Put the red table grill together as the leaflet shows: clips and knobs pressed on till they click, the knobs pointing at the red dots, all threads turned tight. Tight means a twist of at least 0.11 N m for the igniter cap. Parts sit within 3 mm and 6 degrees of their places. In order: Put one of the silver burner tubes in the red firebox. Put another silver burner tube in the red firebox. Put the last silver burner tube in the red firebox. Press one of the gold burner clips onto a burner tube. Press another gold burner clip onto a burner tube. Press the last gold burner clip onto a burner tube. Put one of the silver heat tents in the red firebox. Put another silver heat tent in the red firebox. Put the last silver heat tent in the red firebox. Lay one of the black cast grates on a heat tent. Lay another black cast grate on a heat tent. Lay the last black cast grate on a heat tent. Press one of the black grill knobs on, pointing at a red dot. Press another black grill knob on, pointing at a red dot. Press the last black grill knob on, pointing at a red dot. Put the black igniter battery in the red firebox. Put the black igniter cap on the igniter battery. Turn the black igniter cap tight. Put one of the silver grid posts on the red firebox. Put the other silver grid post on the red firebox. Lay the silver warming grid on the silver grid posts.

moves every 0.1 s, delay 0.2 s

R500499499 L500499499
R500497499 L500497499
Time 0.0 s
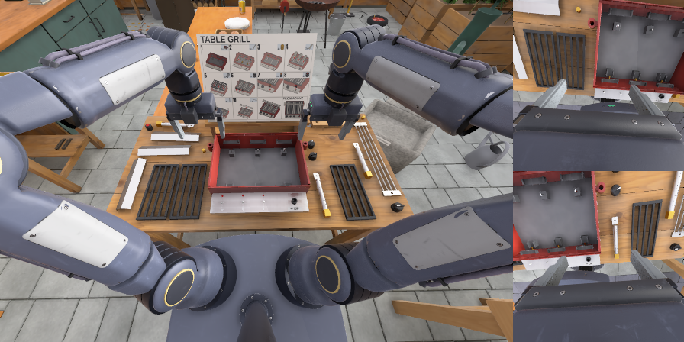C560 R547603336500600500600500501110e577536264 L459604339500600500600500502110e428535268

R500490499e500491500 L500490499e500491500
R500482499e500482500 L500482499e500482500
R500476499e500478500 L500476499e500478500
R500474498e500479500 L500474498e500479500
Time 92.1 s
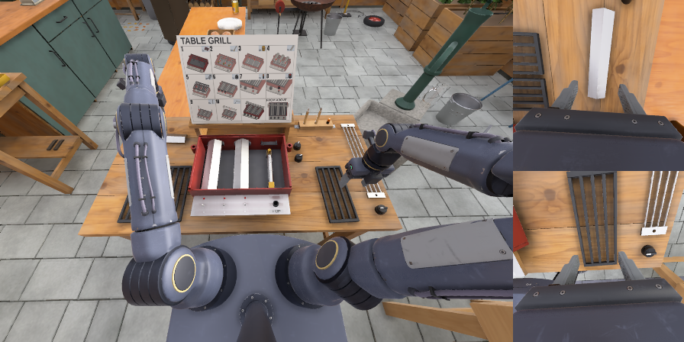C560 R582641317500600500600500505068e580536253 L394642397483598501504500600071e433579324

L480539500
L484541501
L490538500
L496532499
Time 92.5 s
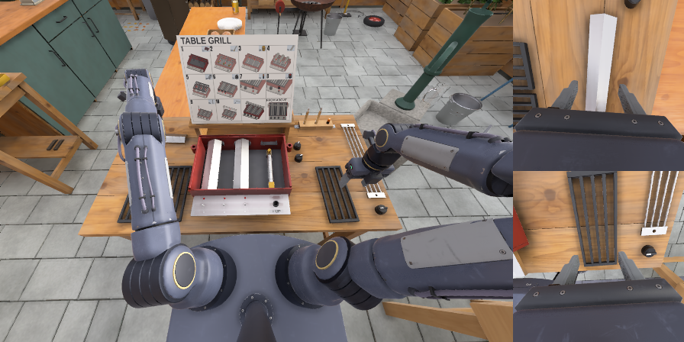C560 R582641317500600500600500505068e580536253 L386656397483599501504500600071e428588326

L499524499
L500517499
L500507499
hold
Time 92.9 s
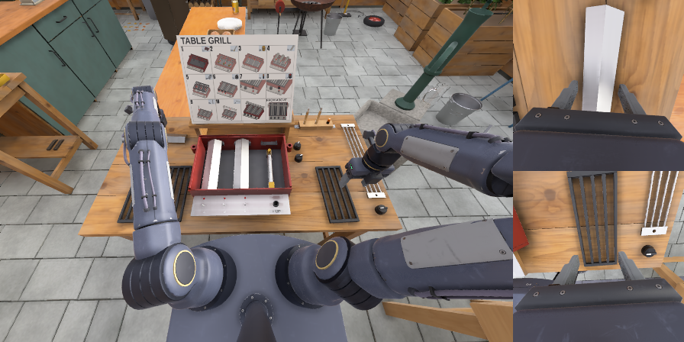C560 R582641317500600500600500505068e580536253 L383671398483599500504500600071e426596328

hold
L500499499
hold
L500499499500500500460
L500499499500500500460
L500499498500500500460
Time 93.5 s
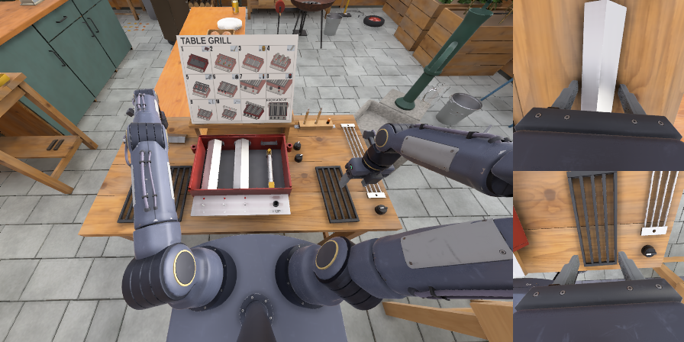C560 R582641317500600500600500505068e580536253 L383673398483598501504500600071e426597328

L500499498500500500460
L501499499500500500490
L501499499500500500490
L500492499501500500490
L500480499
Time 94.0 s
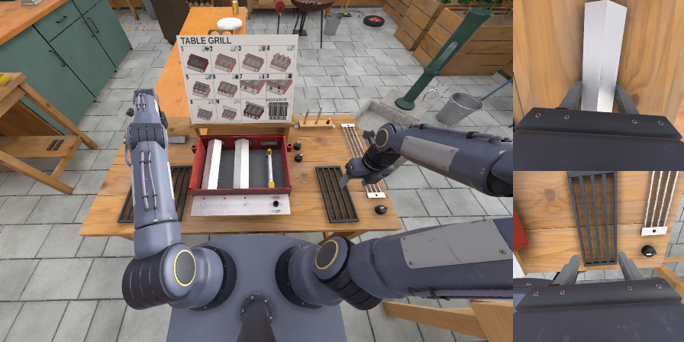C560 R582641317500600500600500505068e580536253 L383673398483599500504500600056e426597328

L502466498
L504455496
L509448492499502500500
L515442487499505500500
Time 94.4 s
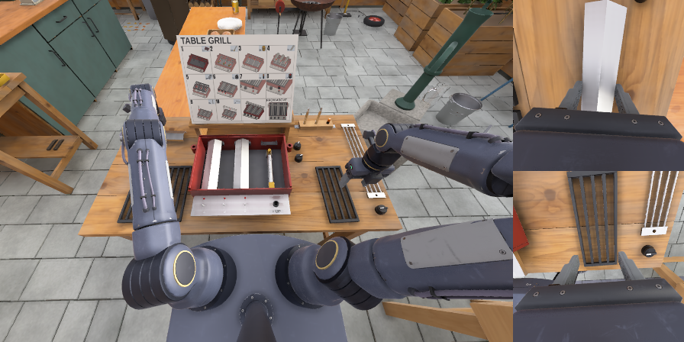C560 R582641317500600500600500505068e580536253 L383665397483599501504499600056e426592327

L523445481500510500500
L532451475500516500500e527442472
L539462469500519500500e528445466
L544472465500519500500
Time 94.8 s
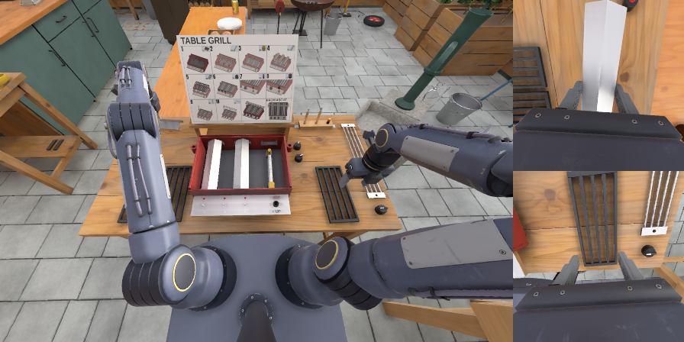C560 R582641317500600500600500505068e580536253 L389642393483598503512499599056e432573320

L548481462499520500500
L549489461499520500500
L550495462499520500500
L552498463499520500500
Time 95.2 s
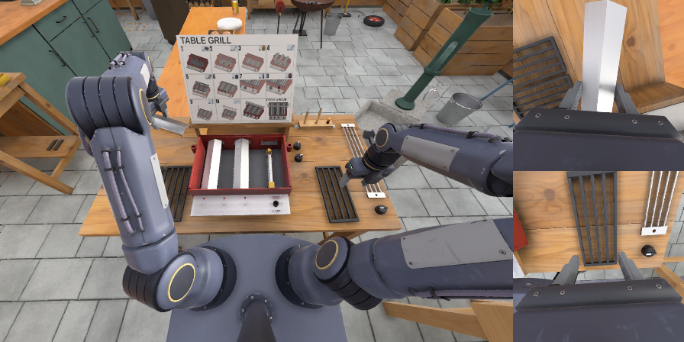C560 R582641317500600500600500505068e580536253 L408629378484598508540499591056e442550303

L553499467500519500500
L555500469500519500500
L557500471499520500500
L558499475499520499500
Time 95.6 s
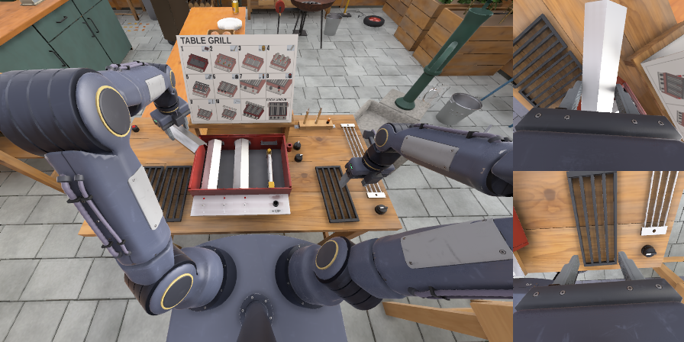C560 R582641317500600500600500505068e580536253 L430628363487598512566500575056e446538285

L561499479500520499500
L561500482500520500500
L561500486500519500500
L564500489500520500500
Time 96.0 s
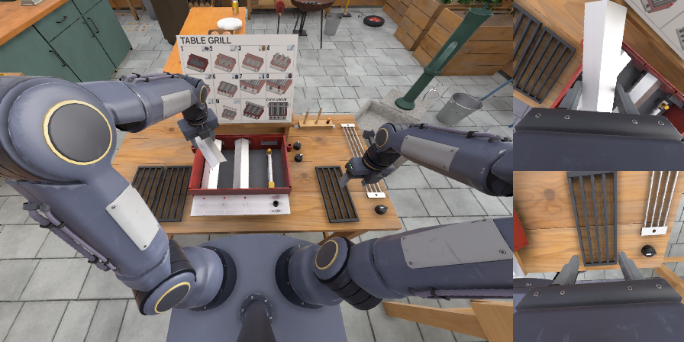C560 R582641317500600500600500505068e580536253 L456629352491598515585500552056e448534275

L563499492500520499500
L562499496500519499500
L560500498500517500500
L556500499500514500500
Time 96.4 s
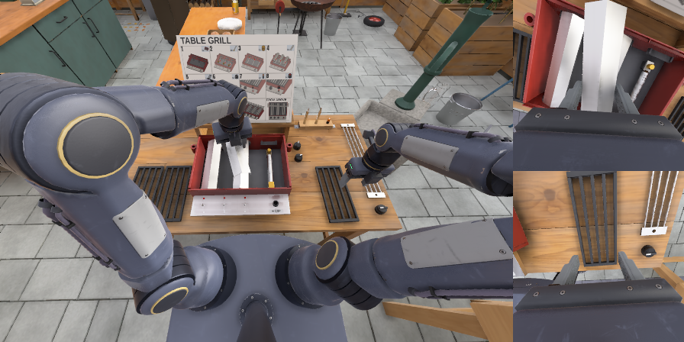C560 R582641317500600500600500505068e579536253 L483629348495598517597500524056e456535275

L547500499500509499500
L536499500500505499500
L523499500
L510499499
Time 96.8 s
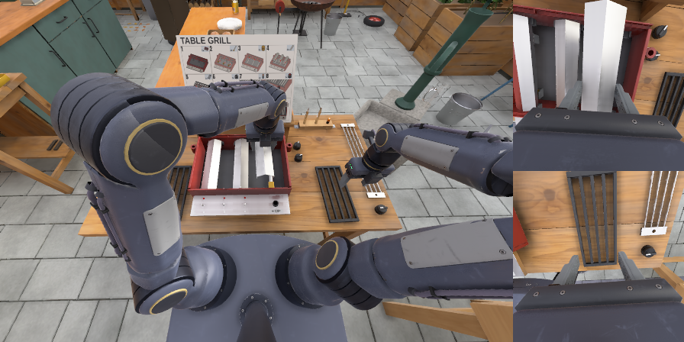C560 R582641317500600500600500505068e579536253 L507629347499598517600500504056e467538279

hold
hold
hold
hold
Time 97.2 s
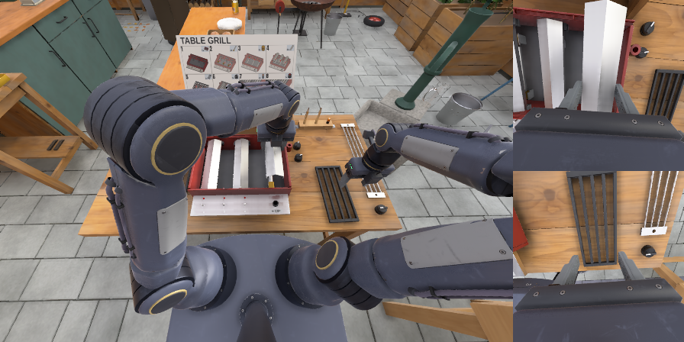C560 R582641317500600500600500505068e579536253 L514629347500598517600500502056e470539281

L498499499
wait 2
L498498500
hold
L499499499
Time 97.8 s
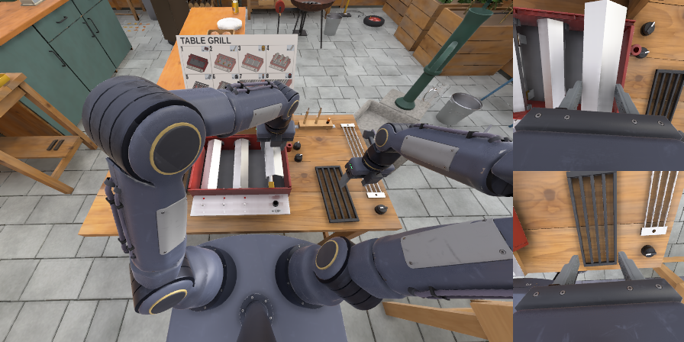C560 R582641317500600500600500505068e579536253 L514629348500598517600500502056e470539281

L499505498500500499500
L500516499500500497500
L500526499501500496500
L500533499501500494500e504505509
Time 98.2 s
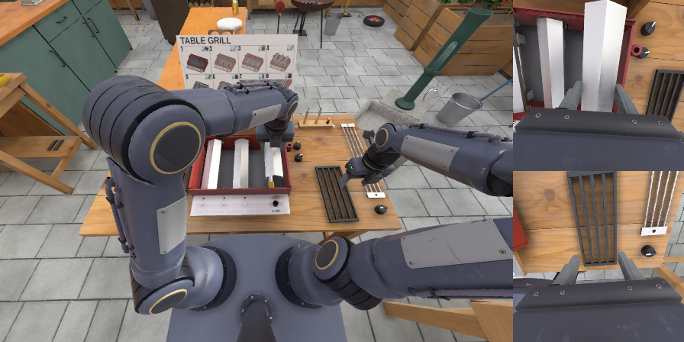C560 R582641317500600500600500505068e579536253 L513631348501599517600499502056e470539281

L500533499500500494500
L500527499500500495500
L500521499500500496500
L500514499
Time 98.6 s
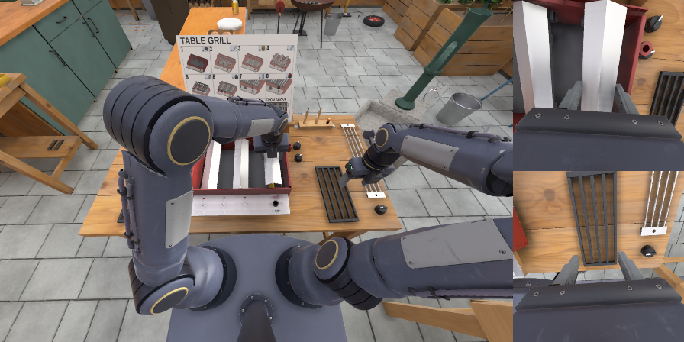C560 R582641317500600500600500505068e579536253 L514645348508598518600491502056e472542285

L498506499
L496502499
L496501499501500502500
L497502499500500505500
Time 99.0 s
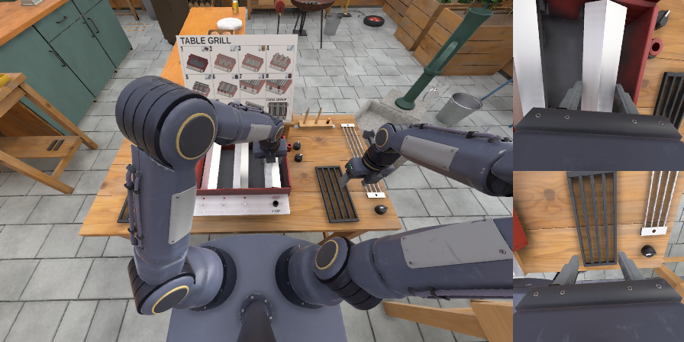C560 R582641317500600500600500505068e579536253 L514651348511598518599489502056e472544288

L499503499500500507500
L499503499500500508500
L499503499500500506500
hold
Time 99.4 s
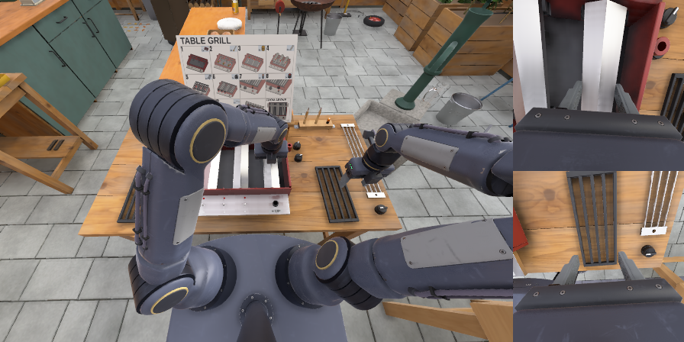C560 R582641317500600500600500505068e579536253 L513653348503598518600496502056e476545288

L499500499501500500500
hold
hold
L499500499501500500512
hold
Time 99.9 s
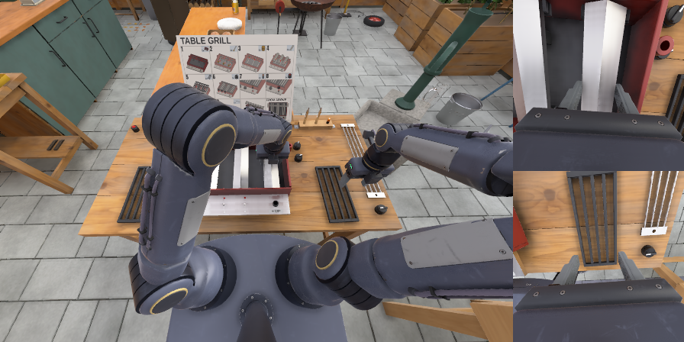C560 R582641317500600500600500505068e579536253 L513653348500598518600500502056e479546287

hold
hold
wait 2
L499492499500500500500
L499480499
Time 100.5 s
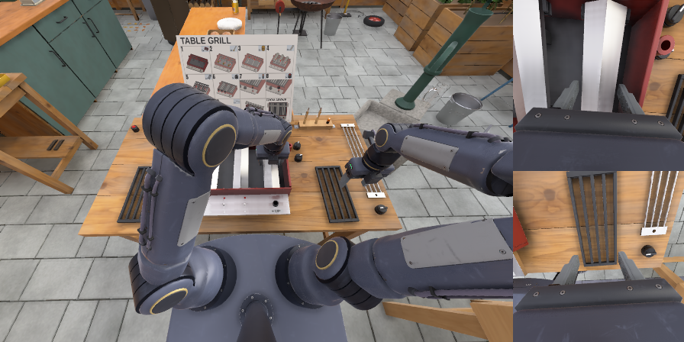C560 R582641317500600500600500505068e579536253 L513653348499598518600500502068e479546287

L490472497
L474472492
L458479487499500500500
L447486483497500500500
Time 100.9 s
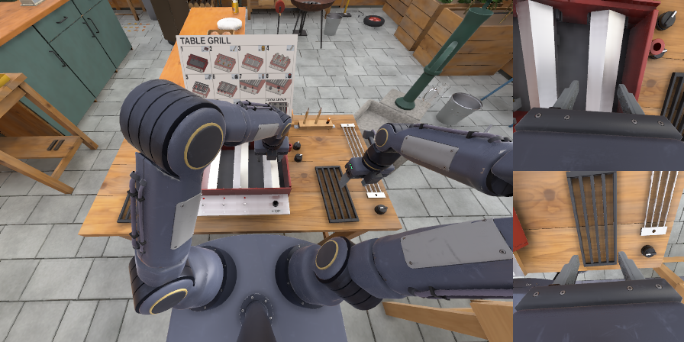C560 R582641317500600500600500505068e579536253 L510645347500598518600500502068e475543285

L443493482496500500500
L442497482497500500500
L443499482497500500500
L443500481496500500500
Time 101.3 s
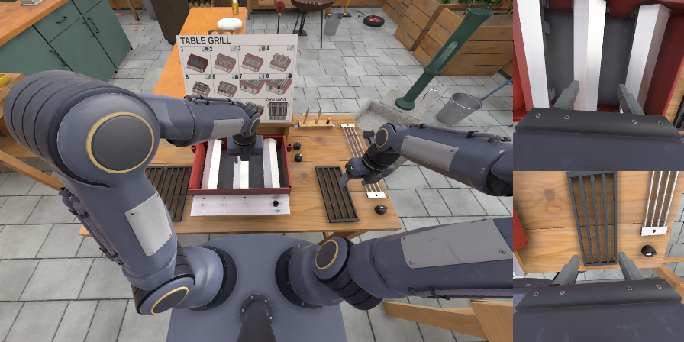C560 R582641317500600500600500505068e580536254 L488640340500599514600500502068e459536278

L441500481496500501500
L442500482497500501500
L443501482497499500500
L443501481496499500500
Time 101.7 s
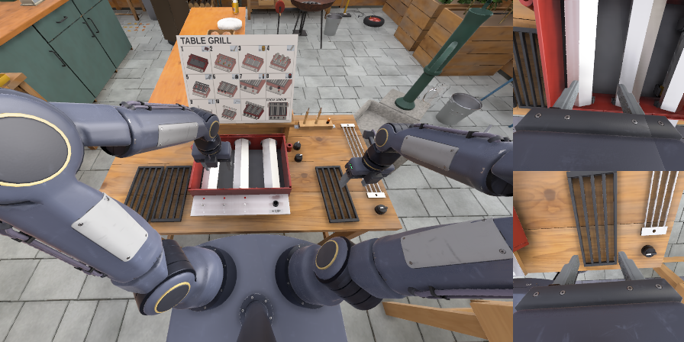C560 R582641317500600500600500505068e580536254 L463640332500600509600500501068e442533271

L442501481496500501500
L443501482497500501500
L446500483497500500500
L450500484497500500500
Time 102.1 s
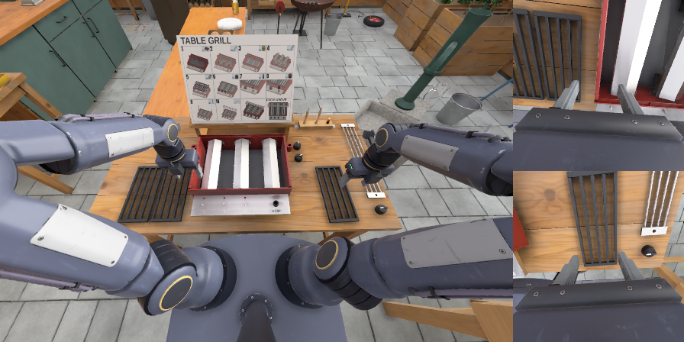C560 R582641317500600500600500505068e580536254 L438641325500600504600500502068e429534262

L458500487498500501500
L468500490
L478500493
L491499497
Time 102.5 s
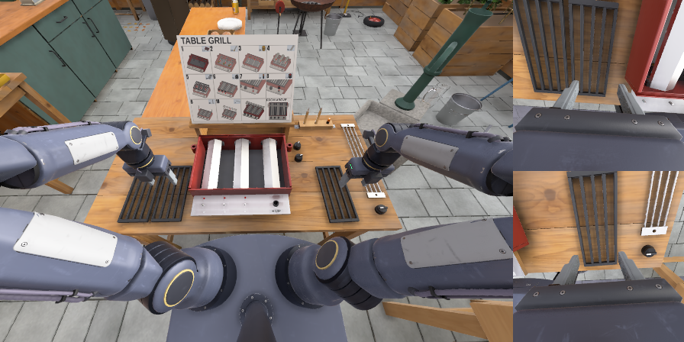C560 R582641317500600500600500505068e580536254 L418641319500600501600500502068e423534257

L498499499
hold
hold
hold
hold
